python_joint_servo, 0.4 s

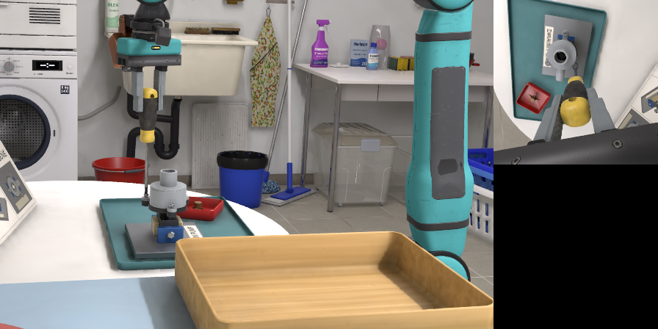R joints 7 -2 100 0 82 63, 633 -71 980, 0 0 -100, 94 35 0, 31. Camera 874 1430 1217, -27 -94 -22, -96 27 5
arm.servo_j([0.122, -0.034, 1.742, -0.004, 1.429, 1.092])
arm.gripper.move(0.031)

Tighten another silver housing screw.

arm.servo_j([0.123, -0.026, 1.739, -0.003, 1.434, 2.128])
arm.gripper.move(0.023)
